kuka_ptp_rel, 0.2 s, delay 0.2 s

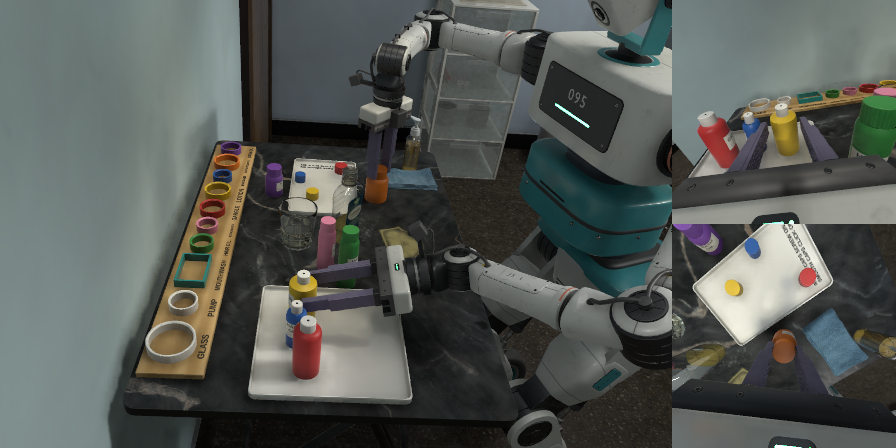R joints 83 66 -83 120 88 -92 -66, 386 -283 79, 0 0 -100, -86 -51 0, 39. L joints 64 36 -97 101 -21 -52 -80, 640 79 65, 93 -26 -24, -27 -96 -1, 59. Torso joints 268. Base. Camera 848 784 710, -27 -78 -56, -96 28 7

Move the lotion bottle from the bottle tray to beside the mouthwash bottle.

R: GRIP(27.0)
L: PTP_REL {A1 0.00, A2 -0.39, A3 0.09, A4 -0.98, A5 -0.09, A6 0.61, A7 0.15}
L: GRIP(36.6)
